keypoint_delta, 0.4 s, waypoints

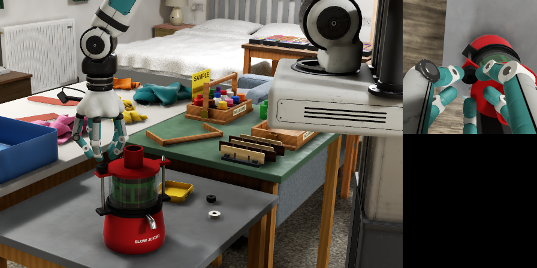R -216 462 1290, 0 100 0, 96 0 28, 35, tips 0 -26 147, 24 -8 147, 15 21 147, -15 21 147, -24 -8 146. Base. Camera 712, 1 31 95, 100 -3 0

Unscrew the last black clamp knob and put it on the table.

R501532501504500501495500498t500500500i500500500m500500500r500500500l500500500
